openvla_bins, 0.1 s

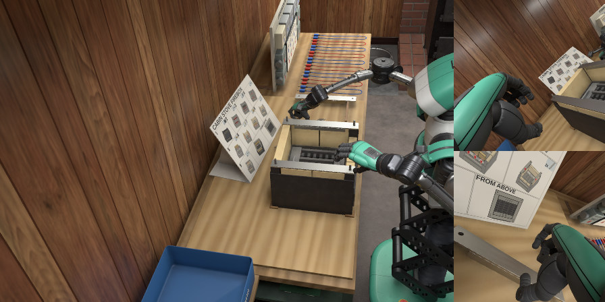R 330 -126 2116, 11 77 63, -62 -44 65, 29, tips 16 16 107, 16 78 108, 6 44 74, -10 40 66, -21 39 60. L 372 33 1403, -27 38 88, 59 79 -15, 42, tips 15 -18 125, 22 -75 126, 4 -75 125, -13 -76 122, -28 -77 109. Base. Camera 1360, -11 -77 -63

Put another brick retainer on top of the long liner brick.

129 131 132 130 128 127 79 128 128 128 128 128 128 128 128 128 128 128 128 128 128 128 128 128 128 128 128 128 111 128 128 128 128 128 128 128 128 128 128 128 128 128 128 128 128 128 128
